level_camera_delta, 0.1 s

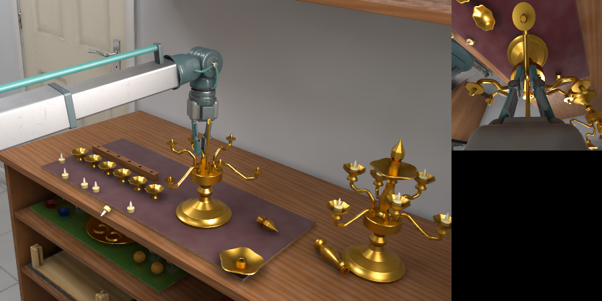R -29 541 1213, 2 100 -7, 94 1 34, 7. Base. Camera 721, 3 41 91, 100 -7 0

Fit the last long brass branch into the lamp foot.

R500509500500500500493 B500500500
